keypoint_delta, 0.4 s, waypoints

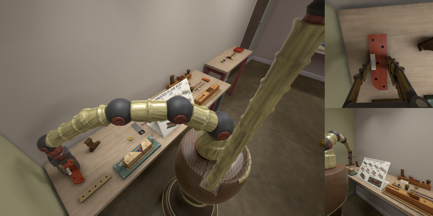R -526 884 389, -1 100 0, 70 1 72, 53. Base. Camera 914, 1 69 72, 100 -2 0

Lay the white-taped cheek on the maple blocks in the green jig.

R514424503502499511497499488 B500500500
